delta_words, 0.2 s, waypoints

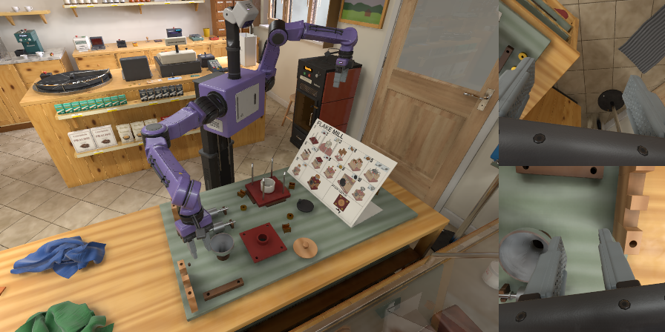R -153 667 479, 9 99 -15, -80 -2 -61, 36. L 469 437 1334, 0 100 0, 58 0 82, 94. Base. Camera 816, 0 59 81, 100 1 0

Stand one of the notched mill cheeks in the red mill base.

R left 32 down 7 near 56 tipnear 1 cw 9 tipright 1 L right 0 B500500500
